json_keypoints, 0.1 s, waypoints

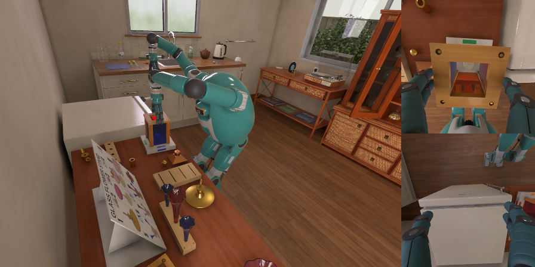R 324 -415 330, 0 0 -100, 0 100 0, 126, tips 0 -75 146, 12 74 147, -12 74 147. L 456 -8 196, 1 -1 -100, -8 -100 1, 124, tips 0 72 146, 12 -69 147, -12 -69 147. Base. Camera 818 1030 737, -47 -72 -51, -86 51 8
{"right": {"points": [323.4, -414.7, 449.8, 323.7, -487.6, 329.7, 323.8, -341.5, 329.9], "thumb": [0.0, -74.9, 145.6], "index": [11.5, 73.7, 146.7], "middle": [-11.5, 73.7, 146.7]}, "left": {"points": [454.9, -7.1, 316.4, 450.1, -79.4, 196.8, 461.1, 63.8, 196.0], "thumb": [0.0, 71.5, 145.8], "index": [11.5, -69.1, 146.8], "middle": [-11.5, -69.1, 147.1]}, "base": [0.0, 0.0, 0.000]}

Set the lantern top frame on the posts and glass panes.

{"right": {"points": [323.7, -414.7, 449.6, 323.6, -487.7, 329.5, 323.7, -341.6, 329.6], "index": [11.5, 73.6, 146.8], "middle": [-11.5, 73.6, 146.8]}, "left": {"points": [454.9, -7.3, 316.4, 449.4, -80.5, 196.7, 461.3, 65.1, 196.2], "thumb": [0.0, 74.0, 145.7], "index": [11.5, -71.5, 146.9], "middle": [-11.5, -71.6, 147.2]}, "base": [0.1, 0.0, 0.000]}
